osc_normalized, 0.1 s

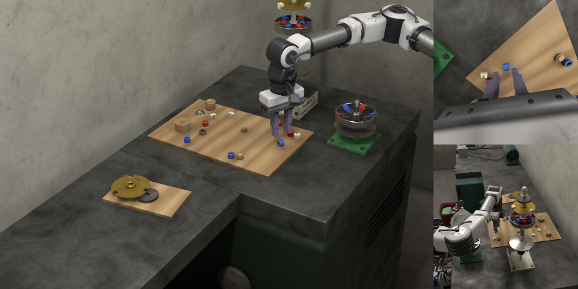R 756 -2 915, 0 0 -100, 70 71 0, 27. Base. Camera 464 1569 1856, 25 -82 -52, -96 -27 -3

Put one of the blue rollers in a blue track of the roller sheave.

[0.004, 0.002, -0.019, -0.003, -0.006, -0.012, 0.51, 0.000, 0.000, 0.000]
